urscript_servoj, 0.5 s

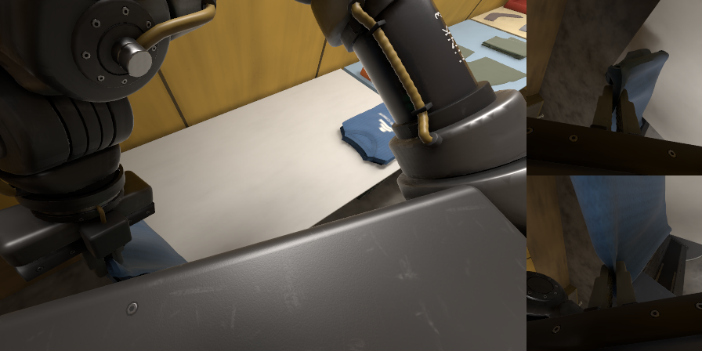R joints 118 -13 -77 115 -50 22 16, 187 184 1226, -32 39 -86, 56 -66 -50, 7. L joints 147 21 -135 127 -77 50 25, 350 320 1227, -32 39 -86, 55 -67 -50, 7. Torso joints 812. Base. Head -15 60. Camera 115 -17 1491, 48 -13 -87, -26 -97 0
servoj([2.0620, -0.2280, -1.3437, 2.0002, -0.8804, 0.3834, 0.2844]) # right
rq_move(239) # right
servoj([2.5620, 0.3724, -2.3600, 2.2117, -1.3470, 0.8664, 0.4296]) # left
rq_move(238) # left
set_torso([0.812])
set_base([0.000, 0.000, 0.0000])
set_head([-0.2625, 1.0484])

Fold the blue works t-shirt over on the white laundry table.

servoj([2.0610, -0.2266, -1.3434, 2.0013, -0.8794, 0.3828, 0.2834]) # right
rq_move(244) # right
servoj([2.5616, 0.3705, -2.3601, 2.2108, -1.3480, 0.8675, 0.4301]) # left
rq_move(245) # left
set_base([0.000, 0.000, 0.0001])
